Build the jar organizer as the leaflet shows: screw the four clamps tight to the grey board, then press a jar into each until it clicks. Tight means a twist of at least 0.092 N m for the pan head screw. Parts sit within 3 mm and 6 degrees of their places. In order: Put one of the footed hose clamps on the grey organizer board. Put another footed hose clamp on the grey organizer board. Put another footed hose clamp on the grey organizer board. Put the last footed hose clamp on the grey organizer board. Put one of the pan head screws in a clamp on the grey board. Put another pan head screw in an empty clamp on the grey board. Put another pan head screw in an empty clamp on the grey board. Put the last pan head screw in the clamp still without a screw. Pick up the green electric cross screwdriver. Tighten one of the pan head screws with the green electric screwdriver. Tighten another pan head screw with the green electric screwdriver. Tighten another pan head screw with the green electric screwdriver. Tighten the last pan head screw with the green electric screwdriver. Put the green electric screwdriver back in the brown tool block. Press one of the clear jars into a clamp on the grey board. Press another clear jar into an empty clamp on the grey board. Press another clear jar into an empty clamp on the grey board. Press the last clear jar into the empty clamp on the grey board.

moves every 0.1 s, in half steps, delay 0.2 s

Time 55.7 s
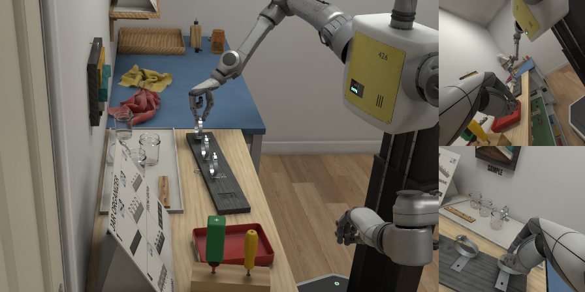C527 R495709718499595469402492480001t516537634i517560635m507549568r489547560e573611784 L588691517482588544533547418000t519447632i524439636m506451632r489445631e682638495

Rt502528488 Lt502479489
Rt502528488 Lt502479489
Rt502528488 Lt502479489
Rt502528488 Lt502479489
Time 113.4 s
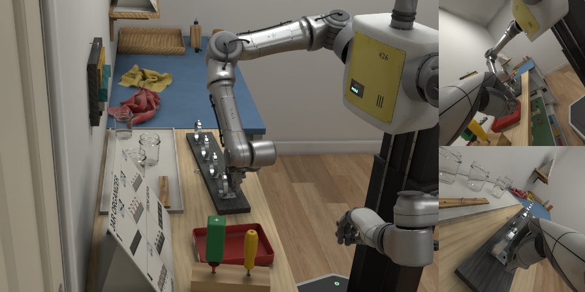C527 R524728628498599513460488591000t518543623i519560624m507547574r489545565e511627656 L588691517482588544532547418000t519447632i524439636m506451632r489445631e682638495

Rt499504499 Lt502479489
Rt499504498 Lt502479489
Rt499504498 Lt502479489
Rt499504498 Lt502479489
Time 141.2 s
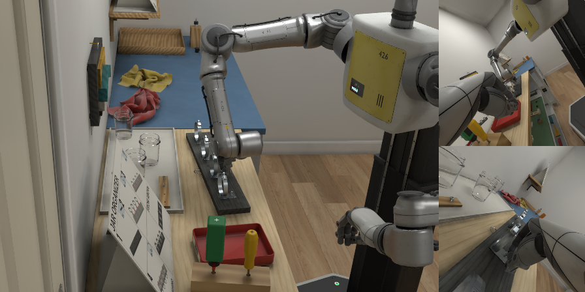C527 R518730660499597526460476588000t518542622i519559624m507548573r489545565e506626675 L588691517482588544532547418000t519447632i524439636m506451632r489445631e682637495

R500502502t499503499 Lt502479489
Lt502479489
Lt502479489
Lt502479489
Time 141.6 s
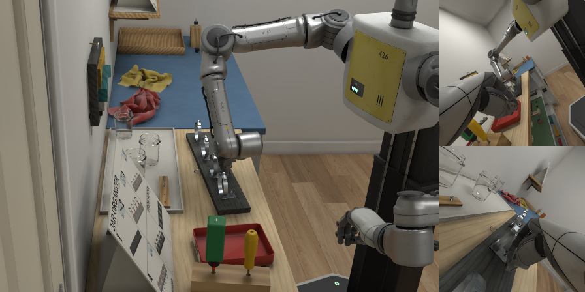C527 R518730660499597526460476588000t519543622i519557623m507548573r489545565e506626675 L588691517482588544532547418000t519447632i524439636m506451632r489445631e682637495

R501496504 Lt502479489
R501492504i501497499 Lt502479489
R500488502t500502499 Lt502479489
R502488502m500500499r500500499 Lt502479489
R502486502t500503499 Lt502479489
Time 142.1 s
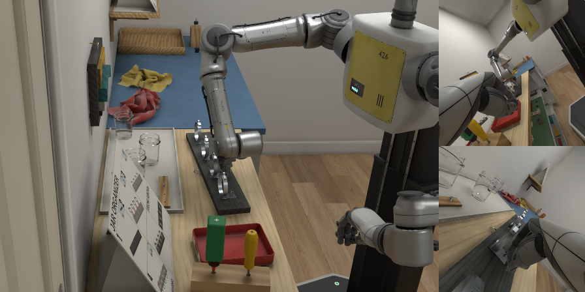C527 R518728660499597526460476588000t519543622i520557623m507548573r489545565e506625675 L588691517482588544532547418000t519447632i524439636m506451632r489445631e682637495

R500486502i500497499 Lt502479489
R500484502 Lt502479489
R501488504 Lt502479489
Lt502479489
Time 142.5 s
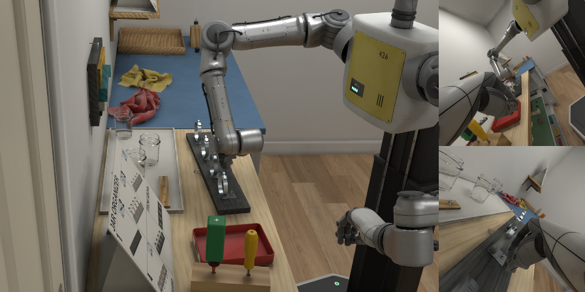C527 R518725660499597526460476588000t519544622i520556624m507548572r489545564e506623676 L588691517482588544532548418000t519447632i524439636m506451632r489445631e682638495

Lt502479489
Lt502479489
Lt502479489
Lt502479489
Lt502479489
Lt502479489
Lt502479489
Lt502479489
Lt502479489
Lt502479489
Lt502479489
Lt502479489
Lt502479489
Lt502479489
Lt502479489
Lt502479489
Lt502479489
Lt502479489
Lt502479489
Lt502479489
Lt502479489
Lt502479489
Lt502479489
Lt502479489
Lt502479489
Lt502479489
Lt502479489
Lt502479489
Lt502479489
Lt502479489
Lt502479489
Lt502479489
Lt502479489
Lt502479489
Lt502479489
Lt502479489
Lt502479489
Lt502479489
Lt502479489
Lt502479489
Lt502479489
Lt502479489
Lt502479489
Lt502479489
Lt502479489
Lt502479489
Lt502479489
Lt502479489
Lt502479489
Lt502479489
Lt502479489
Lt502479489
Lt502479489
Lt502479489
Lt502479489
Lt502479489
Lt502479489
Lt502479489
Lt502479489
Lt502479489
R500500502500506502500t499500500i500500499m499500501r500500501 Lt502479489
R498502500498512502500t499495501i499506500m499499504r500499504 Lt502479489
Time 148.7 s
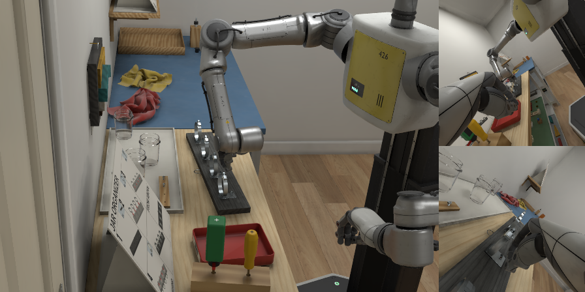C527 R518725660499597526460476588000t519544622i520556624m507548572r489545564e506623676 L588691517482588544532547418000t519447632i524439636m506451632r489445631e682637495

R496504499499518504500t499491500i499510500m500498505r500499506 Lt502479489
R494504501497524507500t499492500i499509500m500499505r500499506 Lt502479489
R494504499497526507500 Lt502479489
R494504499497524507500m500500502 Lt502479489
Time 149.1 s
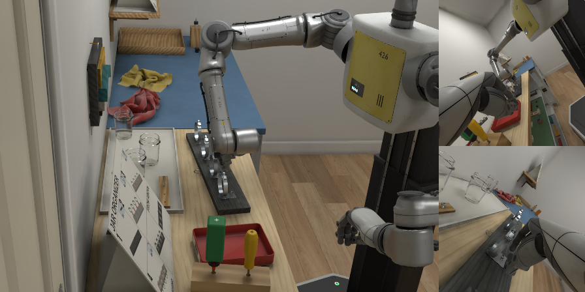C527 R517726659499597525475475594004t517535622i519566623m507546578r489544571e506624677 L588691517482588544533547418000t519447632i524439636m506451632r489445631e682637495

R496504501499520504500m500501502 Lt502479489
R498502502499514504500 Lt502479489
R500500502498508502500 Lt502479489
Lt502479489
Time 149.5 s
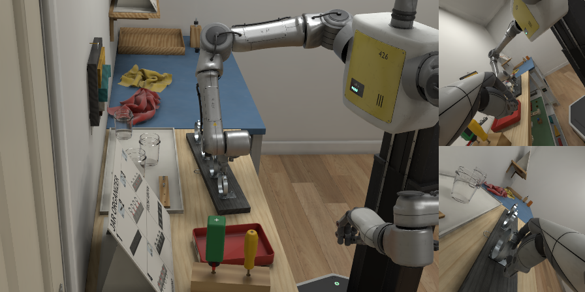C527 R516727659499597525487475596006t517535622i519567623m507547580r489544571e506626678 L588691517482588544532547418000t519447632i524439636m506451632r489445631e682637495

Lt502479489
Lt502479489
Lt502479489
Lt502479489
Lt502479489
Lt502479489
Lt502479489
Lt502479489
Lt502479489
Lt502479489
Lt502479489
Lt502479489
Lt502479489
Lt502479489
Lt502479489
R500502502 Lt502479489
R500508502 Lt502479489
R500510502 Lt502479489
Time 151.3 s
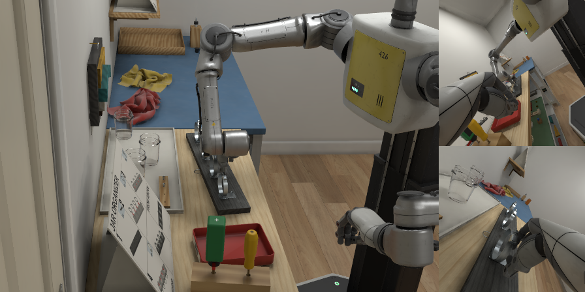C527 R516727659499597524489476596006t517535622i519567623m507547580r489544571e506627678 L588691517482588544532547418000t519447632i524439636m506451632r489445631e682637495

R500508502 Lt502479489
R502508502 Lt502479489
R503506503 Lt502479489
R501506504 Lt502479489
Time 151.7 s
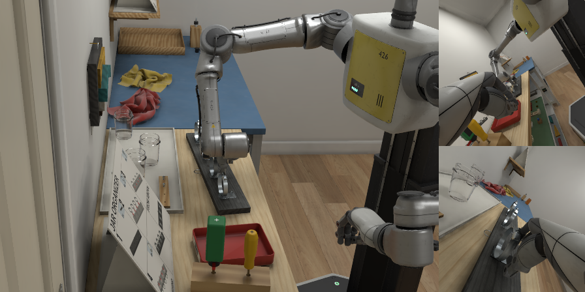C527 R515729659499597525489476596006t517535622i519567623m507547580r489544571e506628678 L588691517482588544533547418000t519447632i524439636m506451632r489445631e682637495

R500504502 Lt502479489
R502504502 Lt502479489
Lt502479489
Lt502479489
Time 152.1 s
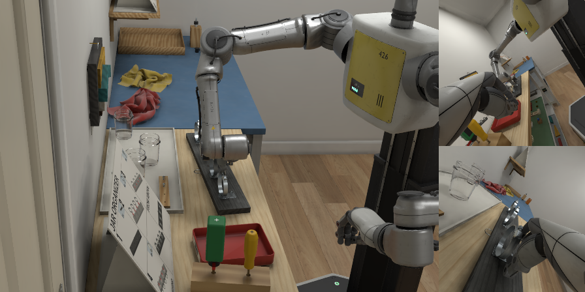C527 R515731659499597524488476596006t517535622i519567623m507547580r489544571e506629678 L588691517482588544532547418000t519447632i524439636m506451632r489445631e682637495

Rt500501500i500499500 Lt502479489
Rt501504500i500496500 Lt502479489
Lt502479489
Rt500504500i500496500 Lt502479489
Rt501504500i501496500 Lt502479489
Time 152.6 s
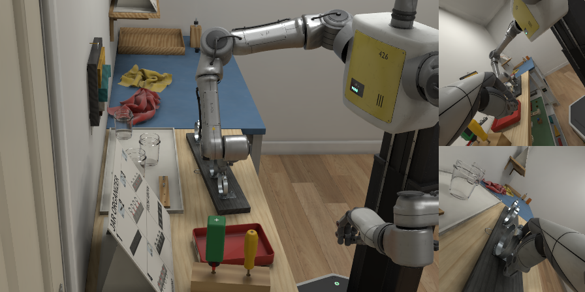C527 R516731659499597524489476596001t518538622i519564623m507547580r489544571e506629678 L588691517482588544532547418000t519447632i524439636m506451632r489445631e682637495

Rt501504500i501495500 Lt502479489
Rt501504500 Lt502479489
Rt501504500i500495500 Lt502479489
Rt499500500i500499500 Lt502479489
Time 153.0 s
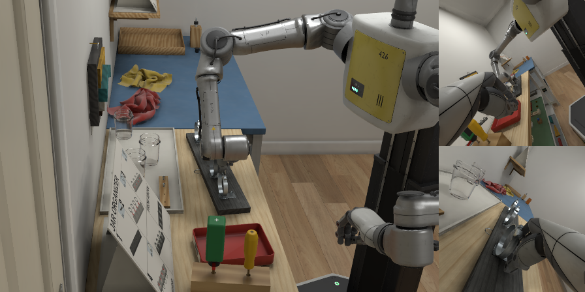C527 R516731659499597524489476596000t518542622i520560624m507547580r489544571e506629678 L588691517482588544532547418000t519447632i524439636m506451632r489445631e682637495

Rt500503499i500496498m500500499r500500498 Lt502479489
Rm500500496r500500497 Lt502479489
Rt501505499i501495498r500500497 Lt502479489
Rm500500497r500500497 Lt502479489
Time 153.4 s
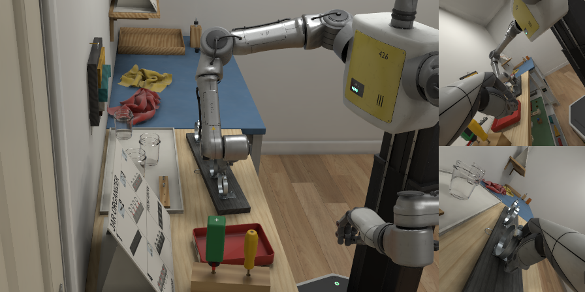C527 R516731659499597524489476596000t518542622i519560624m507547578r489544570e506629678 L588691517482588544532547418000t519447632i524439636m506451632r489445631e682637495

Rm500500497r500500497 Lt502479489
Rt500504498m500500497r500500497 Lt502479489
Lt502479489
Rt500504498m500501498r500501498 Lt502479489
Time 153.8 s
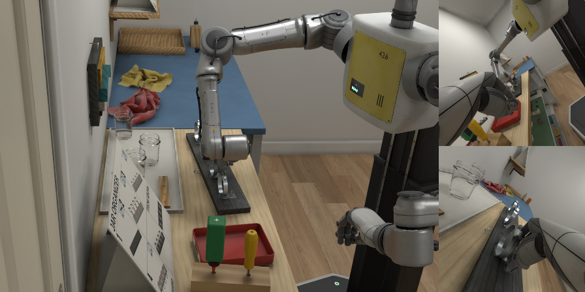C527 R516731659499597524489476596000t518542623i520560624m507547574r489544566e506629678 L588691517482588544532548418000t519447632i524439636m506451632r489445631e682638495

Lt502479489
Lt502479489
Lt502479489
Lt502479489
Lt502479489
R501500504498498500500 Lt502479489
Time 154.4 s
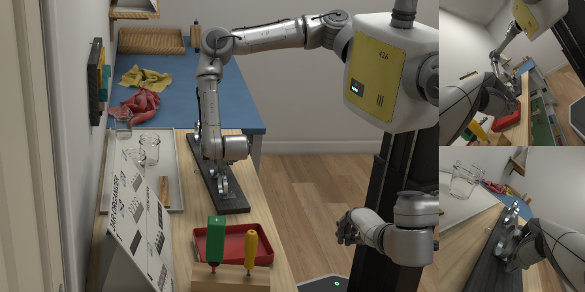C527 R516731659499597524489476596000t518542622i520559624m507548572r489545564e506629678 L588691517482588544532547418000t519447632i524439636m506451632r489445631e682638495

R503498503494496501500 Lt502479489
R503498505492494502500 Lt502479489
R503498505491492504500 Lt502479489
R503498505489492504500 Lt502479489
R504498507489490504500 Lt502479489
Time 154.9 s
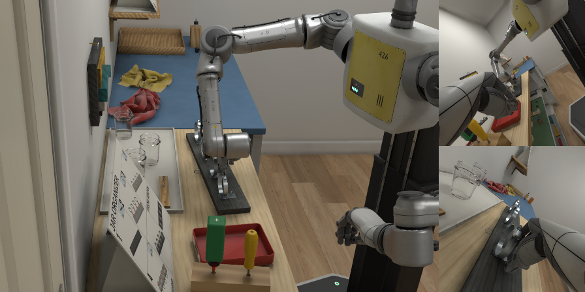C527 R516731659497598520485479597000t518542622i520559624m507548572r489545564e506627680 L588691517482588544532548418000t519447632i524439636m506451632r489445631e682638495

R506498507489490504500 Lt502479489
R505498505489490504500 Lt502479489
R503498505489492504500 Lt502479489
R503498505490492502500t500504499i500496498 Lt502479489
